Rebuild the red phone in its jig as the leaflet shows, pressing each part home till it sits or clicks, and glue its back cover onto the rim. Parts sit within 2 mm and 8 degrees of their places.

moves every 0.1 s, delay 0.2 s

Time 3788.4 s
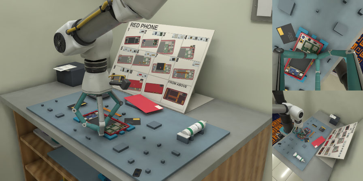C520 R476604428500600500429500430001t500492666i504504667m494504666e514488356

Rt500495502m497502501
Rt500498501
hold
Rt500501499
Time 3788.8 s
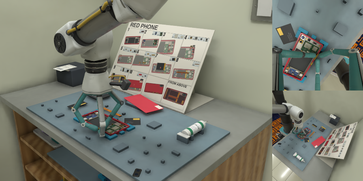C520 R476604428500600500429500430013t500487668i511507667m489506668e514488356

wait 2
R498499500
R498497500t500497500i503501500m497501500
R499494500t500495500i504502500m496502500
R499491500m496502500
hold
R498496499
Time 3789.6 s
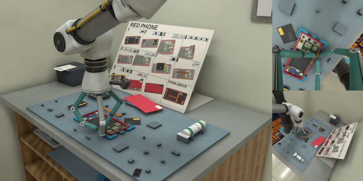C520 R476603428500600500429500430018t500484667i513508667m487507668e514487356

R498499499
hold
hold
hold
